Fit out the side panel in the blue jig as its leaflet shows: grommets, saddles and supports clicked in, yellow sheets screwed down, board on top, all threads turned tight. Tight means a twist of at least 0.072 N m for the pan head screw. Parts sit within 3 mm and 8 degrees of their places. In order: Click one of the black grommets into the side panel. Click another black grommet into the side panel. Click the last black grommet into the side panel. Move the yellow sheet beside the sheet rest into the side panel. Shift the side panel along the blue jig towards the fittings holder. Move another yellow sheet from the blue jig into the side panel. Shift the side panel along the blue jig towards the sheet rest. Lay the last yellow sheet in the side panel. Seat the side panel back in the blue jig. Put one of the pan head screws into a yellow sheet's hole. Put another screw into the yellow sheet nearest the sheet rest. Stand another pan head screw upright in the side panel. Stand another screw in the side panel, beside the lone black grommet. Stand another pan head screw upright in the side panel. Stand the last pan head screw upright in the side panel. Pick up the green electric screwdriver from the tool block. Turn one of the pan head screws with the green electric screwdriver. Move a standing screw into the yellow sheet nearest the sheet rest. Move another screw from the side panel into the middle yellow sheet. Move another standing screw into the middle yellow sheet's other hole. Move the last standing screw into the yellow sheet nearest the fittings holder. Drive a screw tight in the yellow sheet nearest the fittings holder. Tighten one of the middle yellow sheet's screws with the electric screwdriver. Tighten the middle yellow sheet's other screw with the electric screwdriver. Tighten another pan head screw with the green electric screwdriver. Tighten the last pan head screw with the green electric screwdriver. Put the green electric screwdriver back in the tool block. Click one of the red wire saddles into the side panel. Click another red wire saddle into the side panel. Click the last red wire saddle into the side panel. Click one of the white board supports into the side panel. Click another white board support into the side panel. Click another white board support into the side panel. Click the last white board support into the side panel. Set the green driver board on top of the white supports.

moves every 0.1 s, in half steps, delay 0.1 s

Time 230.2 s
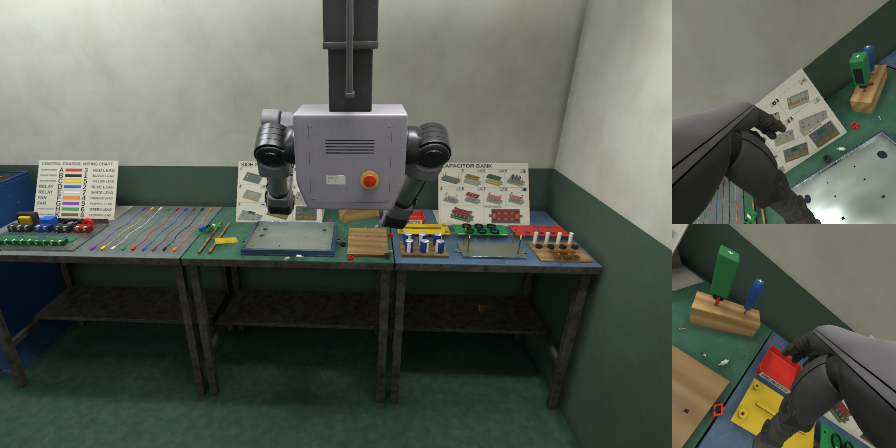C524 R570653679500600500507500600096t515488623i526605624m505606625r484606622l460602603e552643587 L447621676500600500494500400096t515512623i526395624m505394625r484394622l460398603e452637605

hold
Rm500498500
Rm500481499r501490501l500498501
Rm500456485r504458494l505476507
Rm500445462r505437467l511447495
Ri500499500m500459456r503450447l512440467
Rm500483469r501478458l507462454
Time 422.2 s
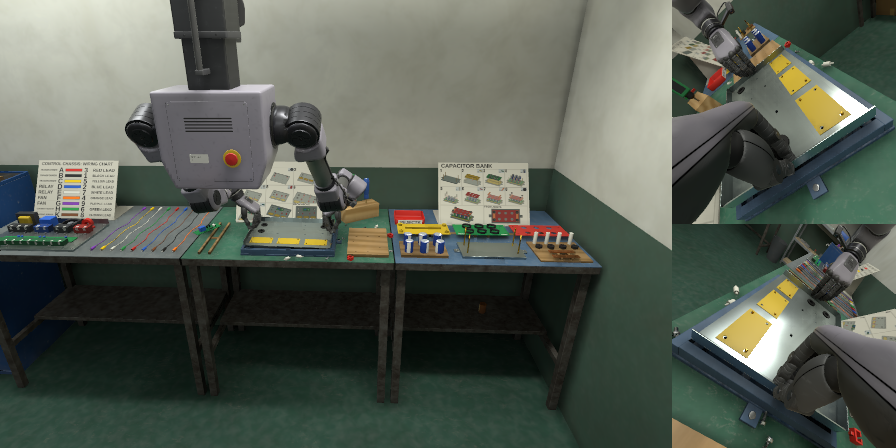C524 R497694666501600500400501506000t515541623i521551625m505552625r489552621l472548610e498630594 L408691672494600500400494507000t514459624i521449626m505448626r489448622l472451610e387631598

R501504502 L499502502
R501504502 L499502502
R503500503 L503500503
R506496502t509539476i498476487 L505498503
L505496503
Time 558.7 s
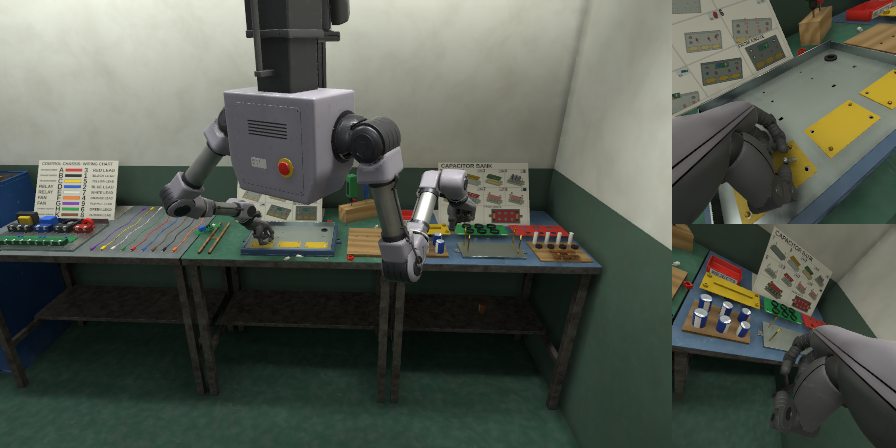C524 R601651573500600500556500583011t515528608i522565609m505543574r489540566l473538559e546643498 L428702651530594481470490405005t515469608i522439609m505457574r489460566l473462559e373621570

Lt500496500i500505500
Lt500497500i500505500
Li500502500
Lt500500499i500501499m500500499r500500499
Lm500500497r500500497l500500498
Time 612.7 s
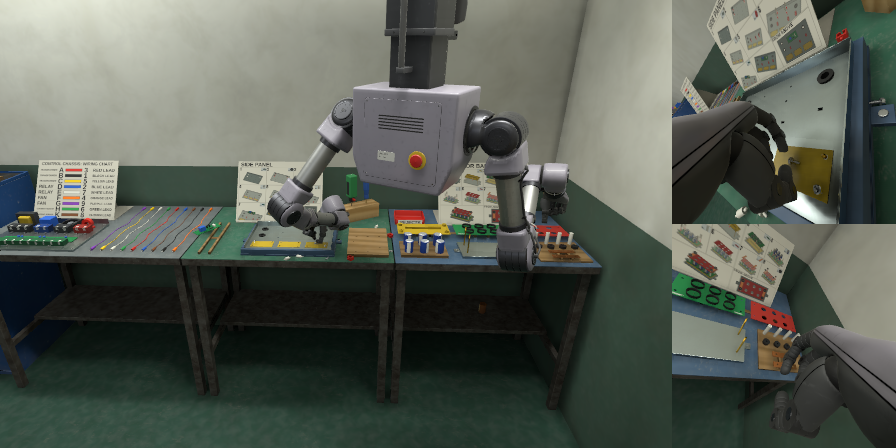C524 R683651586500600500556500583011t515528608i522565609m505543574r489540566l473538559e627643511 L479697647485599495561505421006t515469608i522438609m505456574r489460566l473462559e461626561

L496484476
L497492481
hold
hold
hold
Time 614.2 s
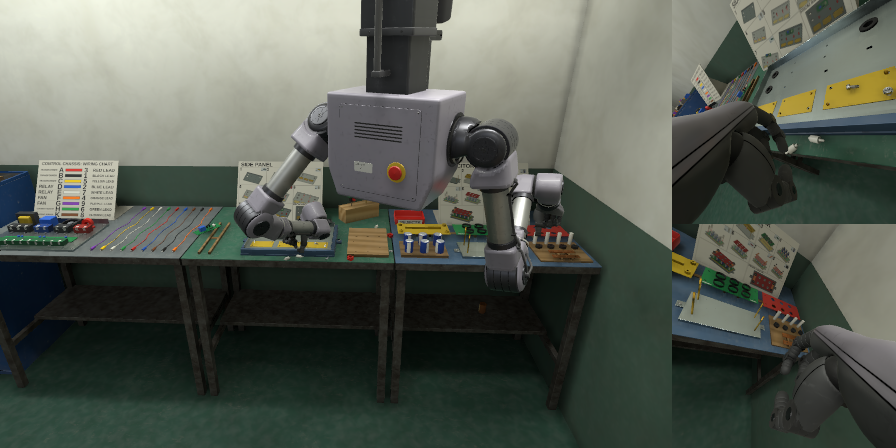C524 R665651559500600500556500583011t515528608i522565609m505543574r489540566l473538559e609643483 L460693616485599495561505421006t515469608i522438609m505456574r489460566l473462559e440623532

B486500499
hold
hold
hold
hold
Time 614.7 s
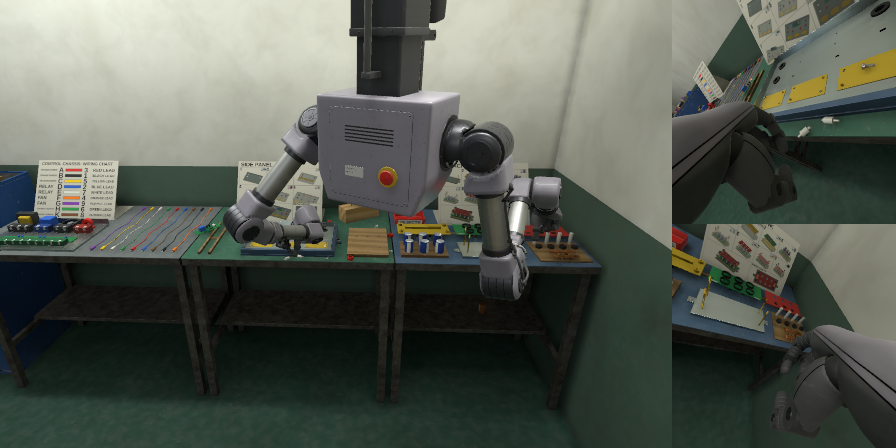C524 R661651552500600500556500583011t515528608i522565609m505543574r489540566l473538559e605643477 L456693609486599496561506421006t515469608i522438609m505456574r489460566l473462559e435623525

hold
hold
L514498524501510488500
L526494550502522476500
L529490561503526472500
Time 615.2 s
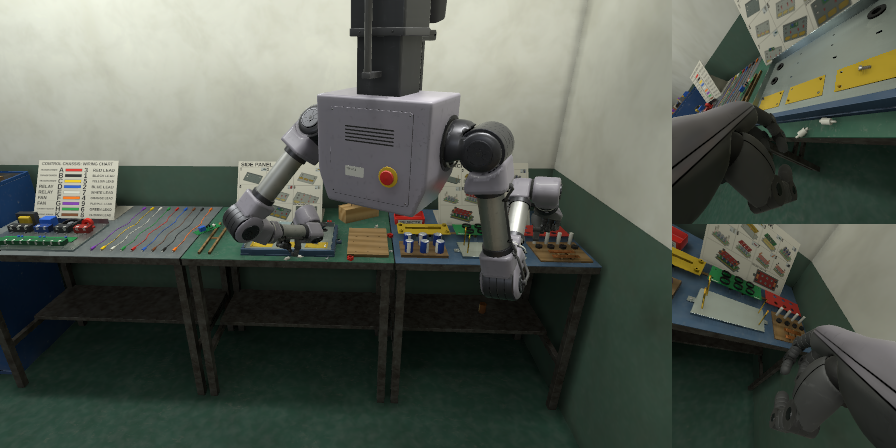C524 R661651552500600500556500583011t515528608i522565609m505543574r489540566l473538559e605643477 L458693611489599496559503419006t515469608i522438609m505456574r489460566l473462559e434622527

L532492560503526472500
L532494558501526471500
L534494561501526471500
L532494560503524472500
L532494560504526470500
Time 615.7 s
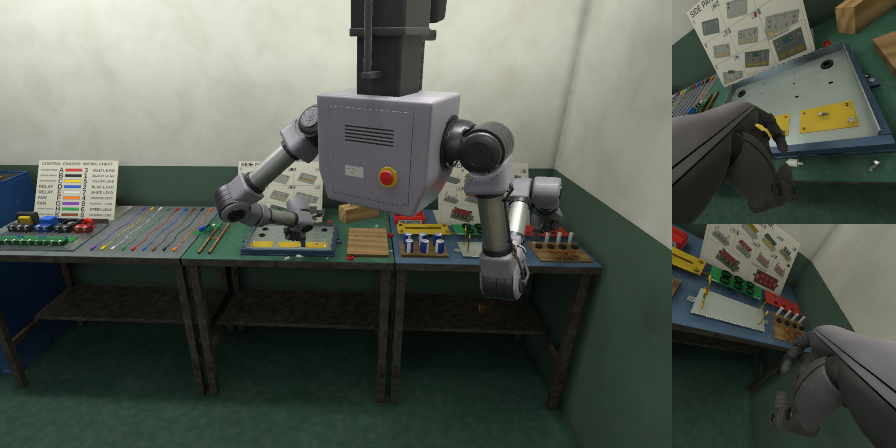C524 R661651552500600500556500583011t515528608i522565609m505543574r489540566l473538559e605643477 L467691628514599498537492407006t515469608i522438609m505456574r489460566l473462559e424613543

L532494560504526470500
L530496558503524474500
L524510543501518480500
L515522529502510486500
L507518512502506492500
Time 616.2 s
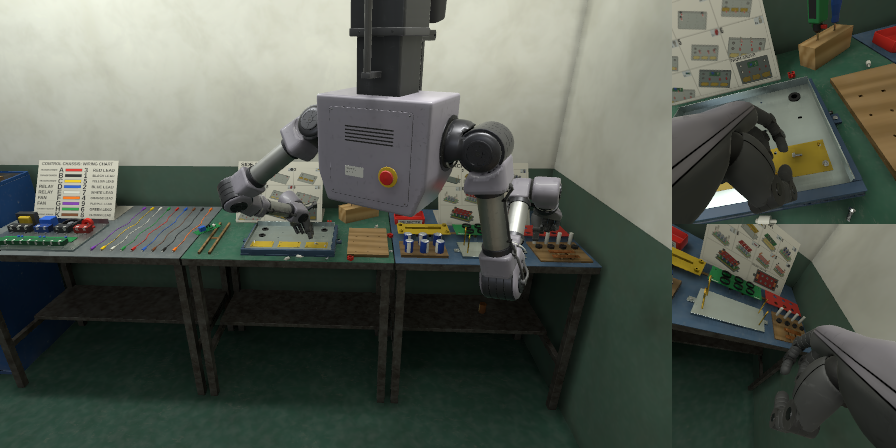C524 R661651552500600500556500583011t515528608i522565609m505543574r489540566l473538559e605643477 L476691643537593493513488402006t515469608i522438609m505456574r489460566l473462559e425612554

L501506502
hold
hold
L505516514499504502500
L508530523499510502500
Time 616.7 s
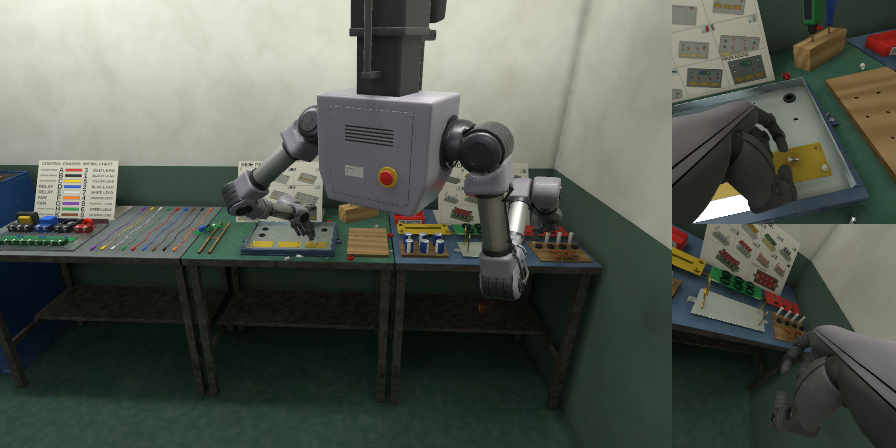C524 R661651552500600500556500583011t515528608i522565609m505543574r489540566l473538559e605643477 L477693645540591493509489401006t515469608i522438609m505456574r489460566l473462559e427615555

L508534519500508500500
L502534507
L500520500
hold
L499500502
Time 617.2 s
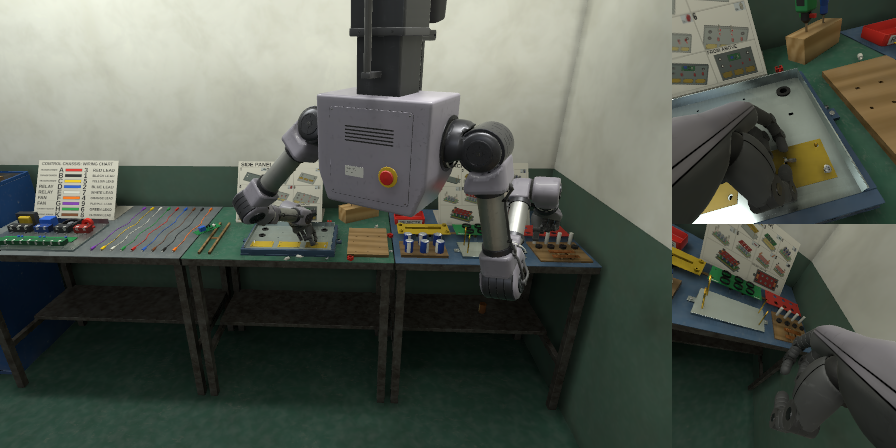C524 R661651552500600500556500583011t515528608i522565609m505543574r489540566l473538559e605643477 L479701648540591491505488401006t515469608i522438609m505456574r489460566l473462559e435622556

hold
hold
L499506498
L497510497
hold
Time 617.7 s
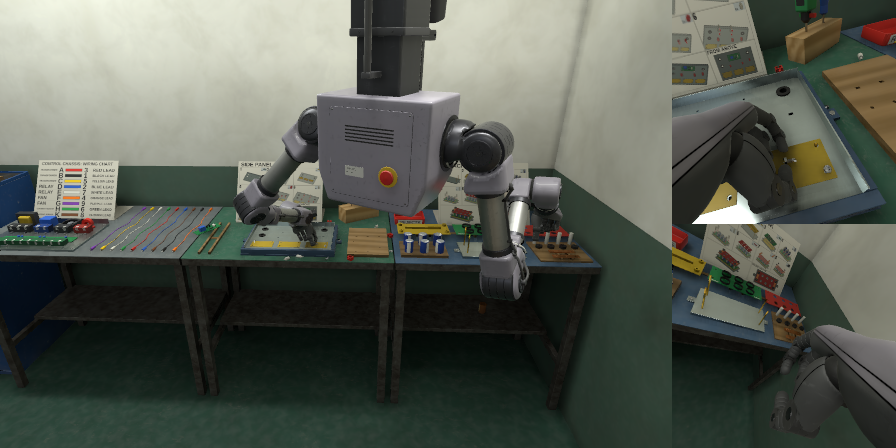C524 R661651552500600500556500583011t515528608i522565609m505543574r489540566l473538559e605643477 L478702648539592491505488401006t515469608i522438609m505456574r489460566l473462559e436623556

Li500500501
L499504498t500499500i500500501
Lt500496500i500504501
hold
Lt500496501i500504501
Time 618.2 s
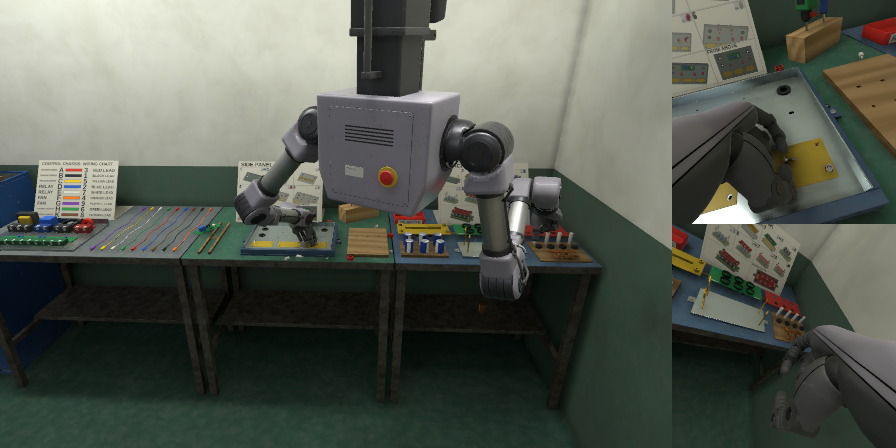C524 R661651552500600500556500583011t515528608i522565609m505543574r489540566l473538559e605643477 L478702648539592492505489401004t515468608i522440609m505456574r489460566l473462559e436623556

Li500504500
Lt500498500i500504500
Lt500502500i500500501
Lt500500499i500501499m500500499r500500499l500500499
Lt500499499m500500497r500500497l500500498
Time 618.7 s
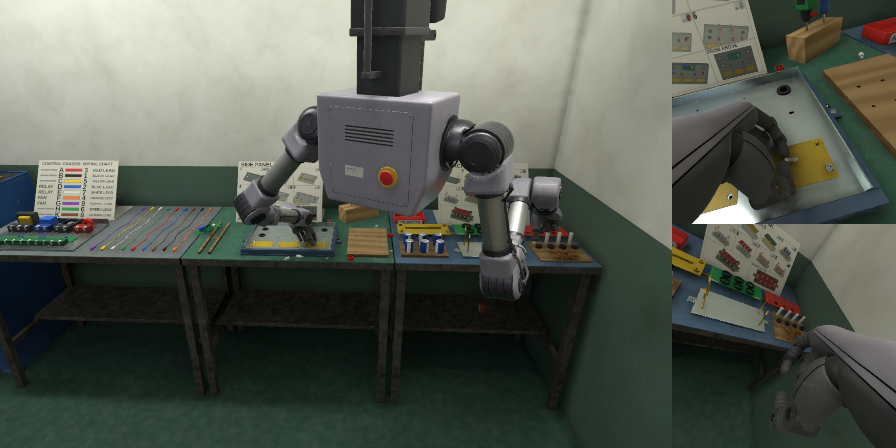C524 R661651552500600500556500583011t515528608i522565609m505543574r489540566l473538559e605643477 L478702648539592491505489401000t516464608i522445609m505456574r489460566l473462559e436623556

Lt500497499i500502499l500500497
Li500502500m500500497r500500497
Lt500498500m500500497r500500497l500500498
Lm500500497r500499498l500499498
L501502498m500500497r500499498
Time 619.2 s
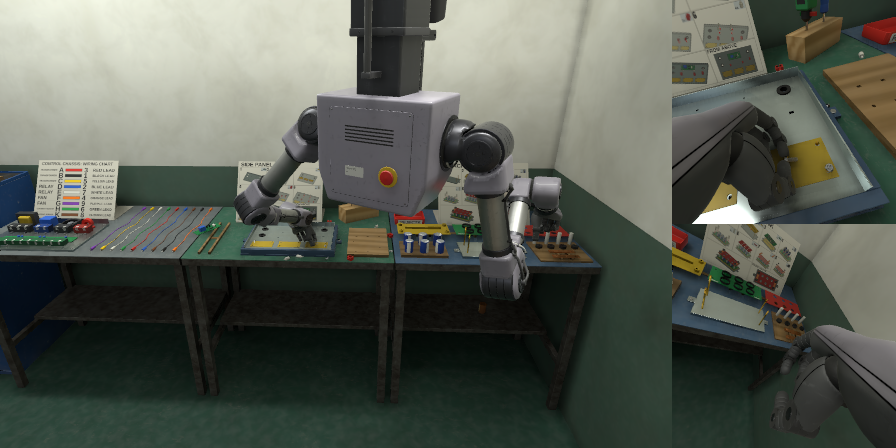C524 R661651552500600500556500583011t515528608i522565609m505543574r489540566l473538559e605643477 L478702648539592491505489401000t516464607i522445609m505456570r489460562l473462556e436623556

L501496498
L500488500
L499478502
L499472502i500502499m500500501
L502482501
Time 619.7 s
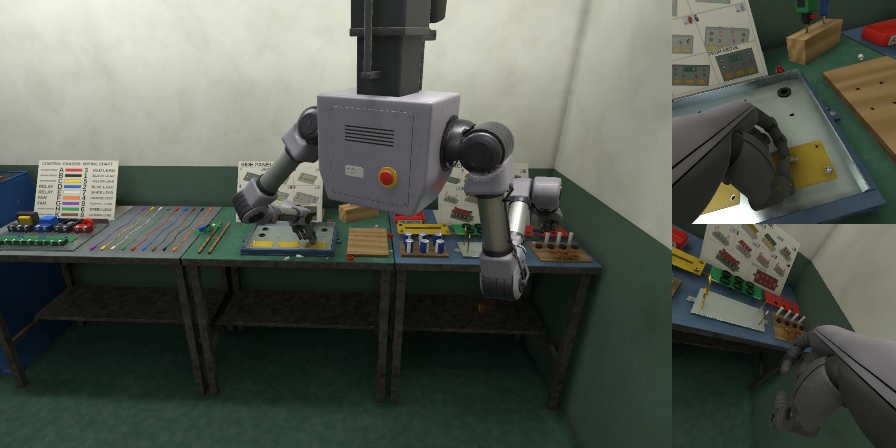C524 R661651552500600500556500583011t515528608i522565609m505543574r489540566l473538559e605643477 L478699648539592491505488401000t516463608i522446609m505456567r488459560l473461555e434621556

hold
Lr500500501
hold
L500498500499500502500
L498496501499496512500
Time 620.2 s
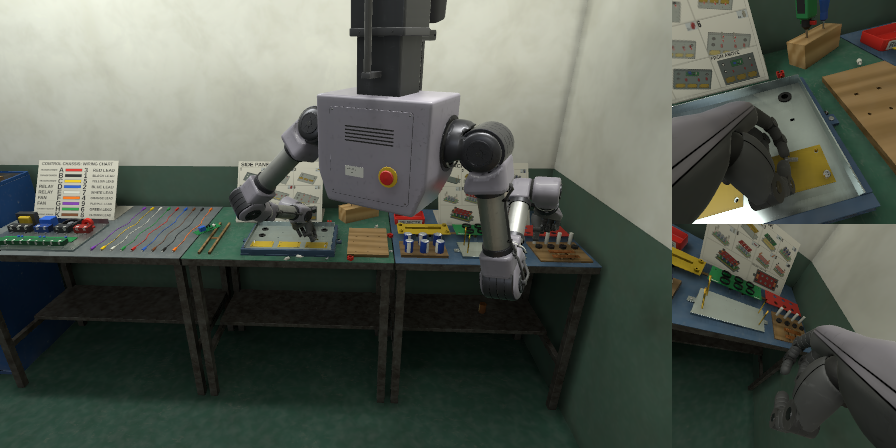C524 R661651552500600500556500583011t515528608i522565609m505543574r489540566l473538559e605643477 L478697648539592491505488401000t516463608i522446609m505456568r488459561l473461555e432620557

L495494503500492525500
L495492503500490531500
L496490501500488531500
L495490503498488531500
L495492503498488531500
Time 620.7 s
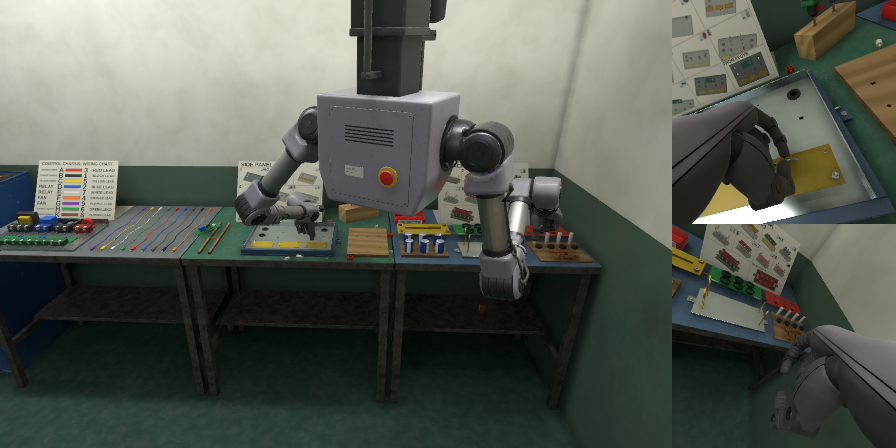C524 R661651552500600500556500583011t515528608i522565609m505543574r489540566l473538559e605643477 L477696649522597493513490401000t516463608i522446609m505456568r489459561l473461555e437624555

L495492503500488533500
L495494503500488533500t500498500i500502499r500500499
L495496503498490532500
L495500503499490529500m500500499
L498514501499492520500i500503499
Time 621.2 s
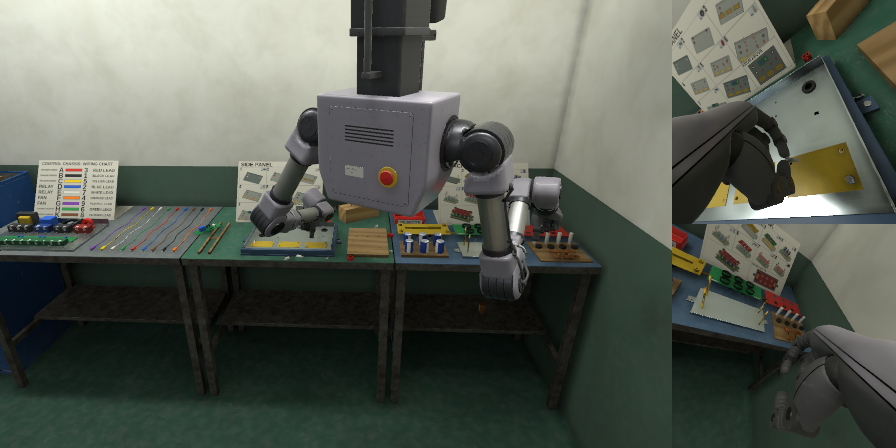C524 R661651552500600500556500583011t515528608i522565609m505543574r489540566l473538559e605643477 L474693649491599493528495404000t515463608i522446609m505456568r488459560l473461555e450633555

L500528500499496510500
L500528500
L500520500499500502500
L500510500
hold
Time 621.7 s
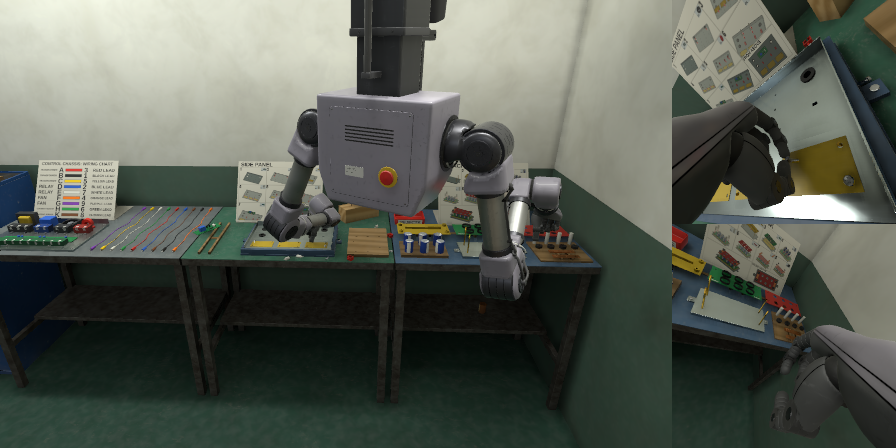C524 R661651552500600500556500583011t515528608i522565609m505543574r489540566l473538559e605643477 L473698650482598491532498405000t515463608i521446610m505456567r488459560l473461555e459637555

hold
hold
L495496503500502506500
L488492505501502513500
L483494508500502516500
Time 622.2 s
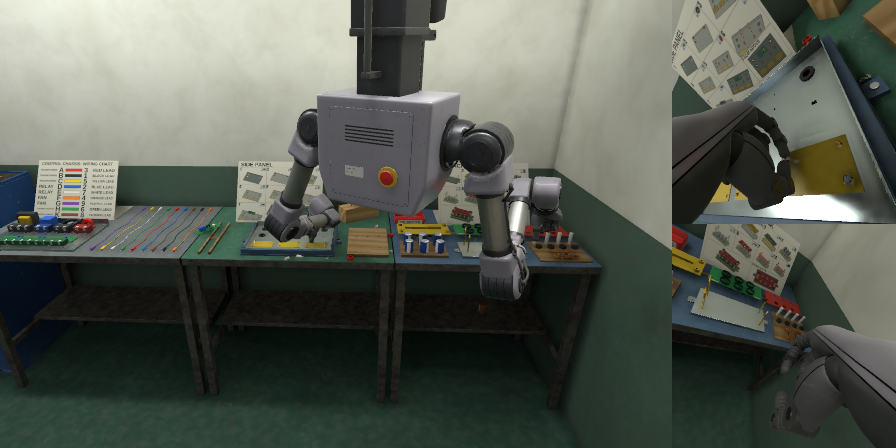C524 R661651552500600500556500583011t515528608i522565609m505543574r489540566l473538559e605643477 L472699650479597492531498405000t515463608i521446610m505456567r488459560l473461555e459637555

L481498509499502518500
L486502507501502513500
L493506504
hold
L498502499
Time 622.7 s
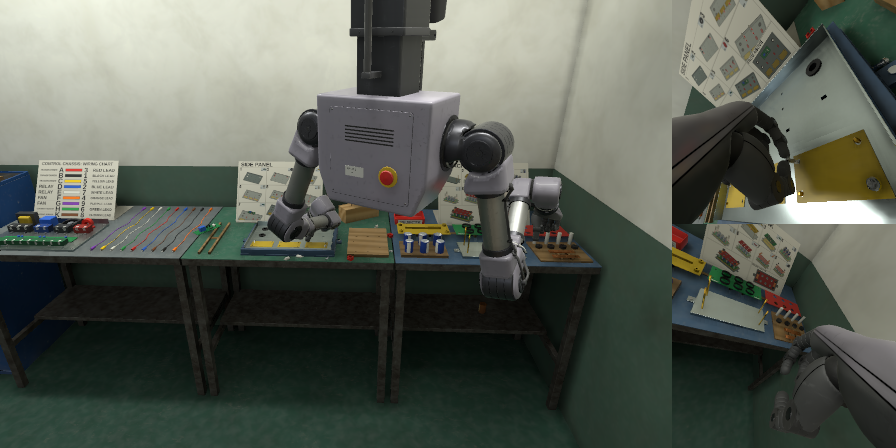C524 R661651552500600500556500583011t515528608i522565609m505543574r489540566l473538559e605643477 L468698652468594492530502405000t515463608i521446610m505456567r488459560l473461555e461638557

L500500500
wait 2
L498502501
hold
L495502503499500498500
L495502503
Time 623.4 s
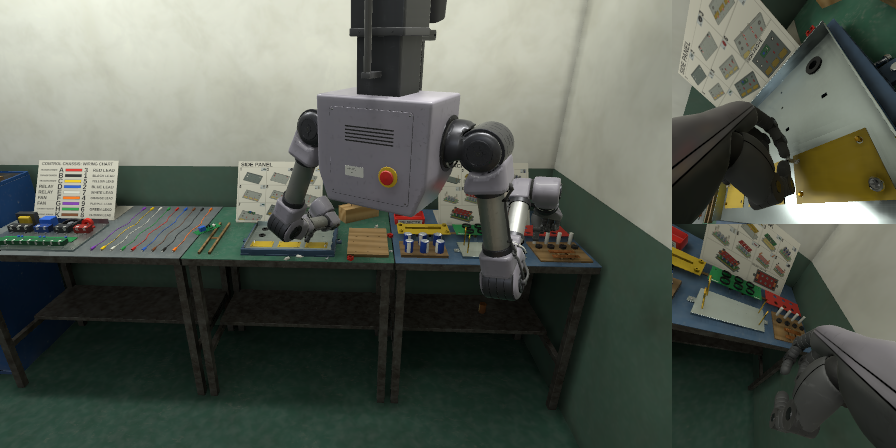C524 R661651552500600500556500583011t515528608i522565609m505543574r489540566l473538559e605643477 L468699652468594492530502405000t515463608i521446610m505456567r488459560l473461555e461638557

L498502501501498498500
L500502500502500501500
L502500501500502515500
L502500499499502527500
L508500500498504531500
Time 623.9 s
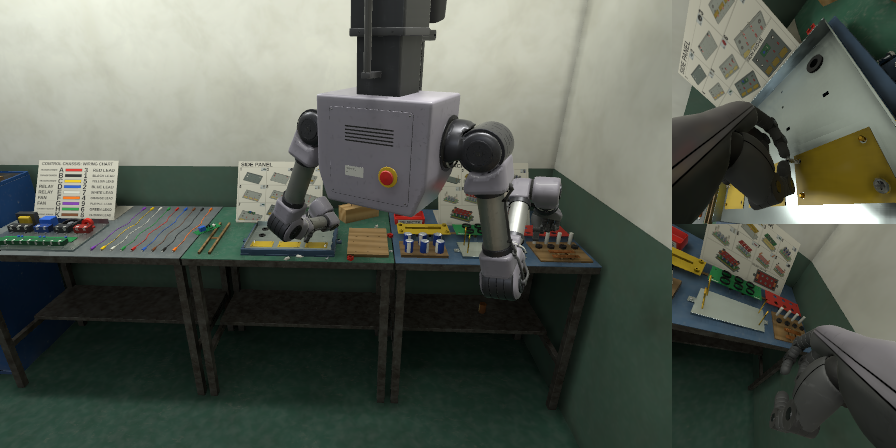C524 R660651552500600500556500583011t515528608i522565609m505543574r489540566l473538559e605643477 L467699652465593492530503405000t515463608i521446610m505456567r488459560l473461555e462638557

L506500500498504532500
L504500499499504535500
L506502500500504533500
L507502498499504529500
L505500497498504524500
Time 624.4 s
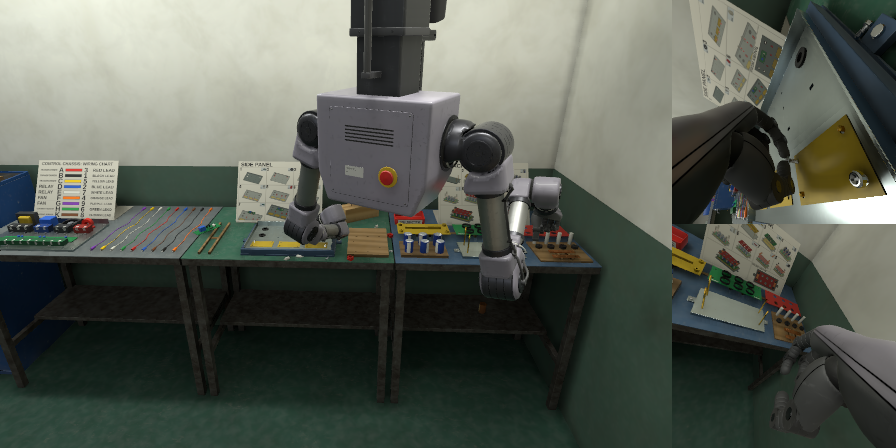C524 R661651552500600500556500583011t515528608i522565609m505543574r489540566l473538559e605643477 L467699652438578493524510404000t515463608i521446610m505456567r488459560l473461555e475641558

L502500499500502515500
hold
hold
L501502498500500508500
L502502499499502518500
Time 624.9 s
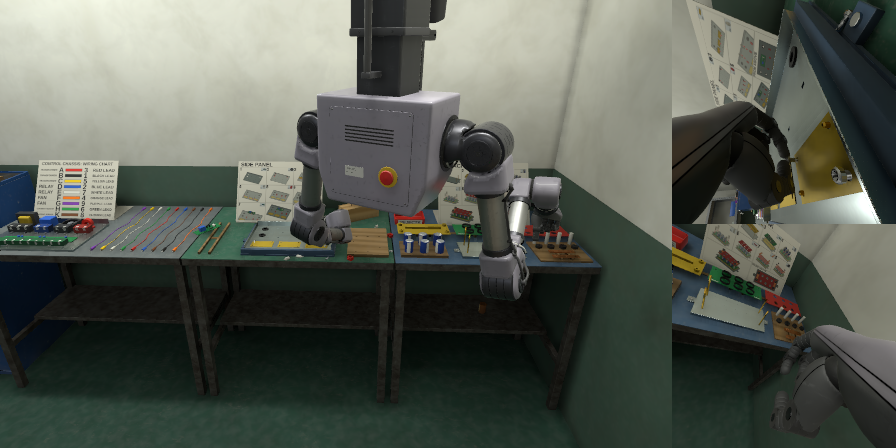C524 R661651552500600500556500583011t515528608i522565609m505543574r489540566l473538559e605643477 L468698652429571494521513403000t515463608i521446610m505456567r488459560l473461555e479642559

L505502497499502520500
L505502497499502518500
L502502499499502510500
hold
hold
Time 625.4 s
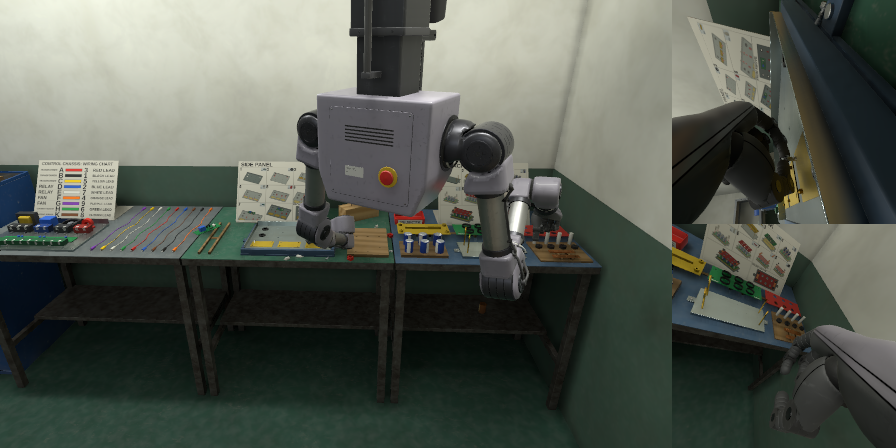C524 R661651552500600500556500583011t515528608i522565609m505543574r489540566l473538559e605643477 L468698652419559494518515403000t515462608i521446610m505456567r488459560l473461555e483642560

L500502500
hold
hold
L502502501
hold
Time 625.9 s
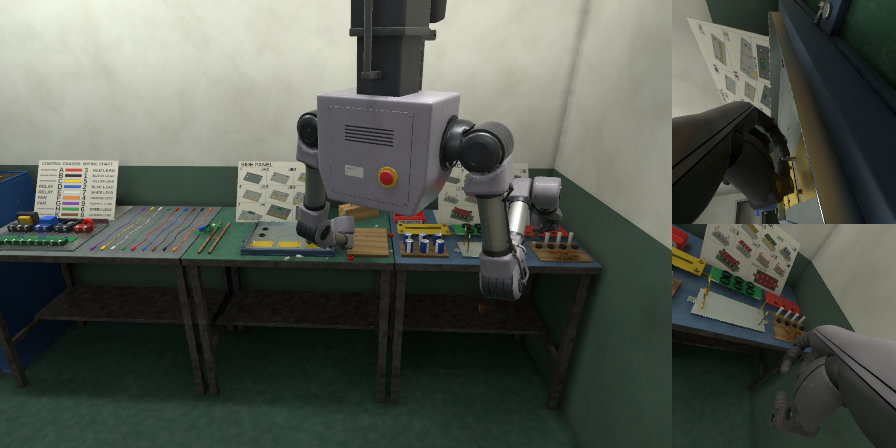C524 R661651552500600500556500583011t515528608i522565609m505543574r489540566l473538559e605643477 L468698652419559495518515403000t515462608i521446610m505456567r488459560l473461555e483642561

hold
hold
L498500499
hold
L498498501
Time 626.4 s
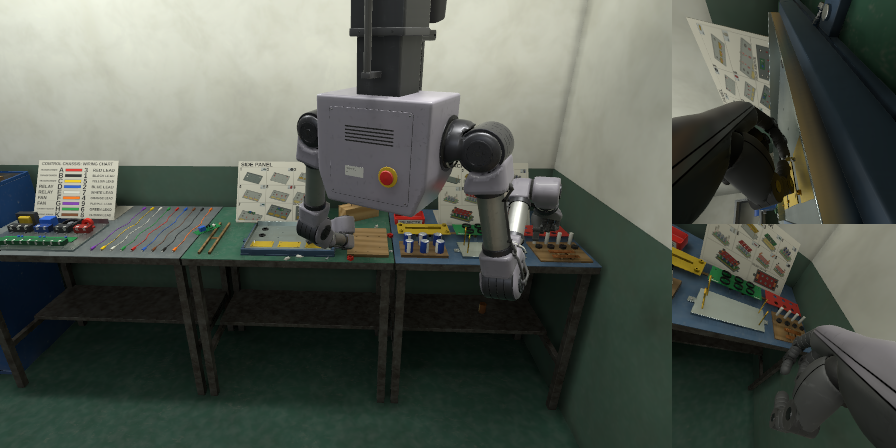C524 R661651552500600500556500583011t515528608i522565609m505543574r489540566l473538559e605643477 L468699652420559494518515403000t515462608i521447610m505456567r488459560l473461555e483642561

hold
hold
hold
hold
L500502500
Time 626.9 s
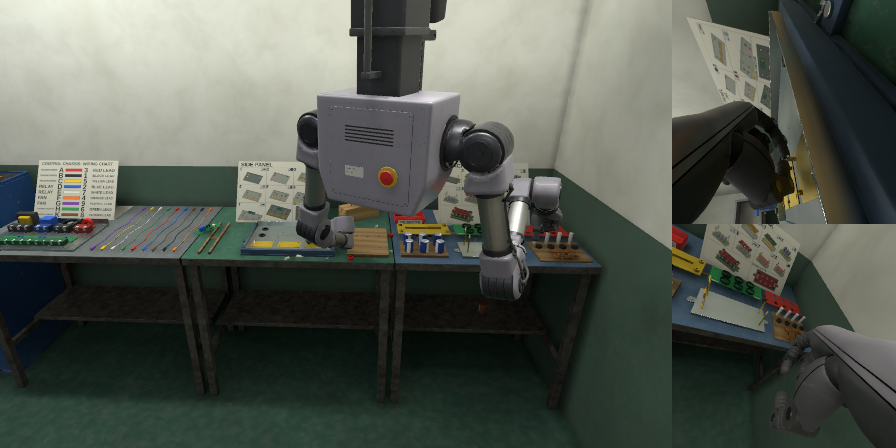C524 R661651552500600500556500583011t515528608i522565609m505543574r489540566l473538559e605643477 L468698652420559495518515403000t515462608i521447609m505456567r488459560l473461555e483642561

Lt501498500i500502499m500500501r500500501
L501502498
hold
Li500502499
hold
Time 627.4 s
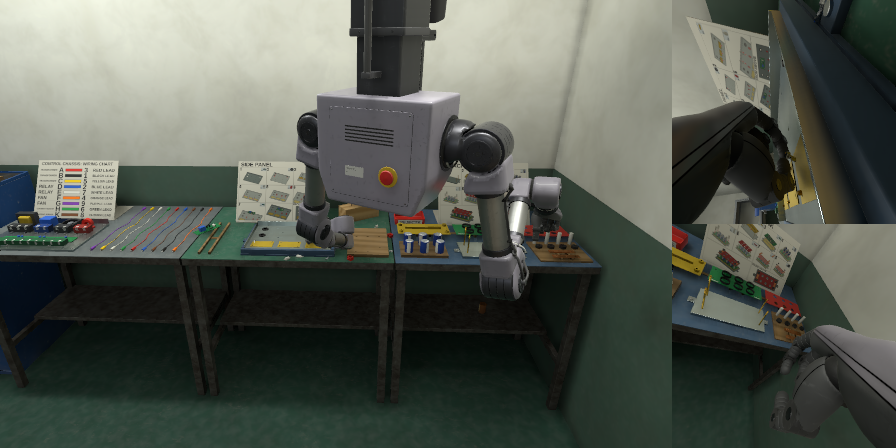C524 R661651552500600500556500583011t515528608i522565609m505543574r489540566l473538559e605643477 L468699652419559495518515403000t516460608i521448609m505456568r489459561l473461555e483642561

hold
hold
L501494498
L501488498t499502500i500498500m500500502r500500501l500501502
L500484500501500496500t500507501i501492501m500500505r500501504l500501504
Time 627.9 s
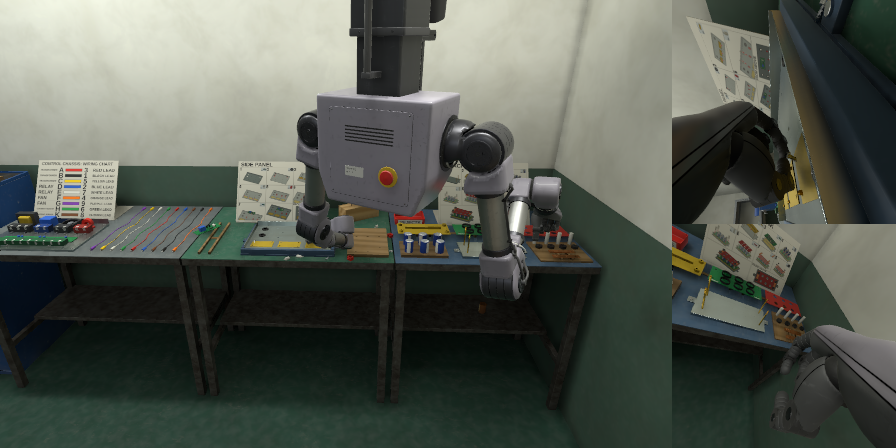C524 R661651552500600500556500583011t515528608i522565609m505543574r489540566l473538559e605643477 L468698652420559494518515403000t516460608i521448609m505456568r489459561l473461555e483642561

L500484500500502492500t500508501i501490501m500500506r500501505l500501505
L502486499501504480500
L503490497502504469500
L503492497503506466500
L503494495503506466500
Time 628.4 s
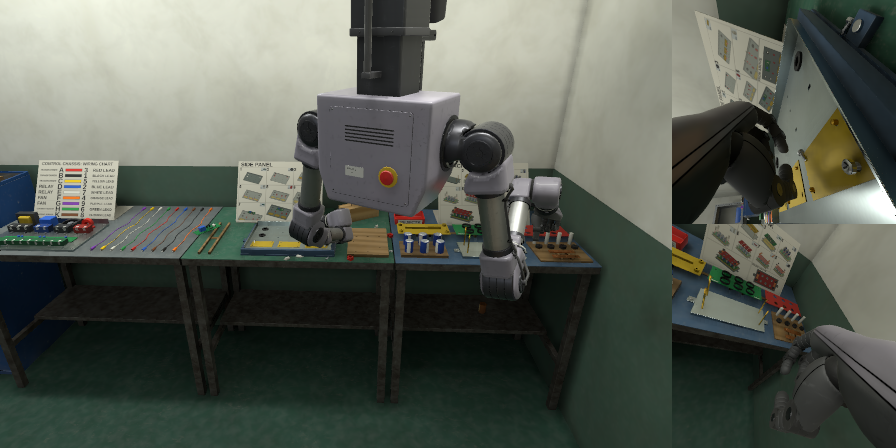C524 R661651552500600500556500583011t515528608i522565609m505543574r489540566l473538559e605643477 L469695651429571497518513402006t516468609i522439610m505456574r489460566l473463560e476642557

L503496495503506466500
L503496495501506463500
L503496497501506463500
L503496497503506466500
L503498497503506464500
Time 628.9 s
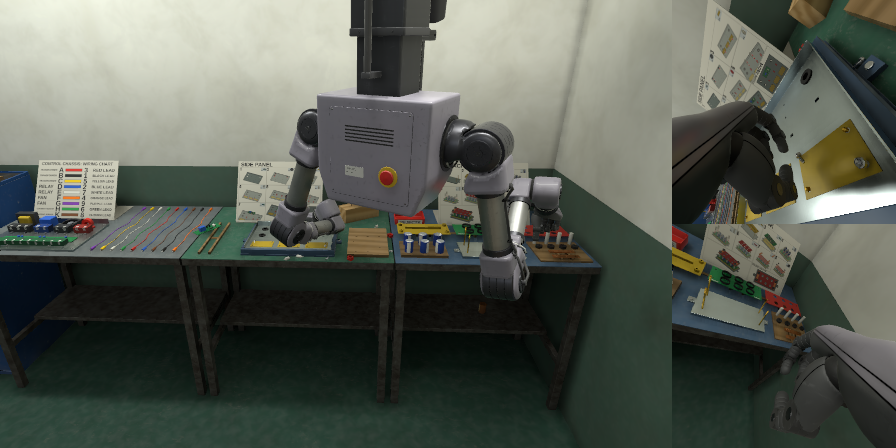C524 R661651552500600500556500583011t515528608i522565609m505543574r489540566l473538559e605643476 L471694650457590502515510402006t516469609i522438610m505456574r489460566l473463560e462639552

L502498494501506463500
L501498496501506465500
L503498497503504466500
L501498496501502480500
L501500498500502494500
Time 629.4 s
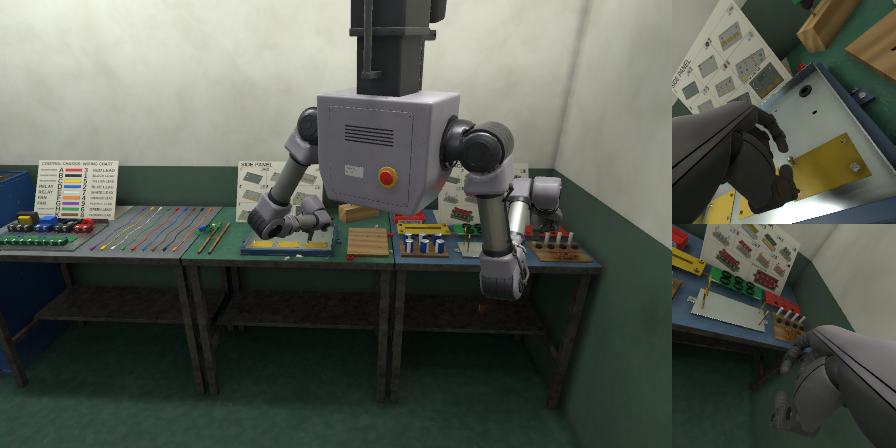C524 R661651552500600500556500583011t515528608i522565609m505543574r489540566l473538559e605643477 L473694649489599506513507401006t516469609i522438610m505456574r489460566l473463560e446632550

hold
hold
L495496505495514495500
L492494508490528489500
L489492510488534489500
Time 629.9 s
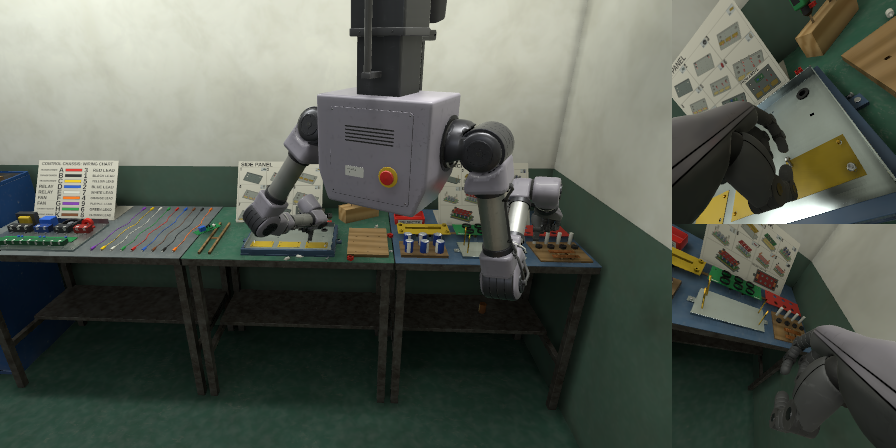C524 R661651552500600500556500583011t515528608i522565609m505543574r489540566l473538559e605643477 L473694649494600505508505400006t516469609i522438610m505456574r489460566l473463560e442629551

L494494509487534488500
L494496507487534486500
L494494509489534487500
L491494510488534489500
L492496508487532488500
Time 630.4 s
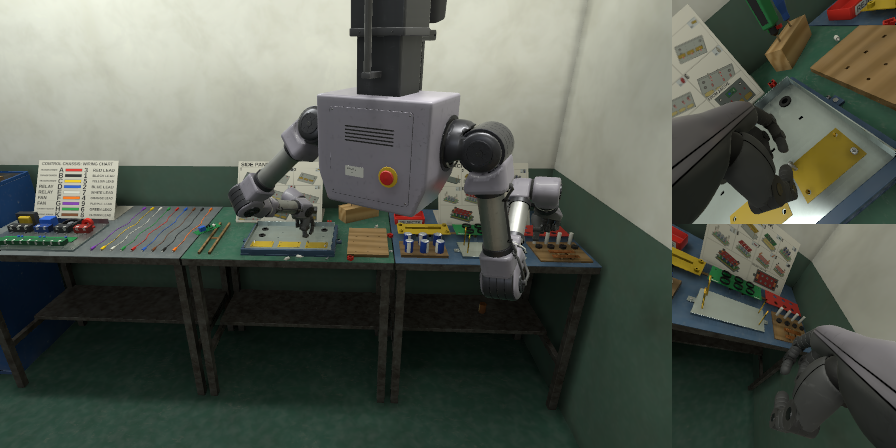C524 R661651552500600500556500583011t515528608i522565609m505543574r489540566l473538559e605643477 L471693651505600493476495403006t516469609i522438610m505456574r489460566l473463560e431617560

L494494509487532488500
L493494511488532489500
L493494511488532489500
L494494509487534488500
L496494509487534486500
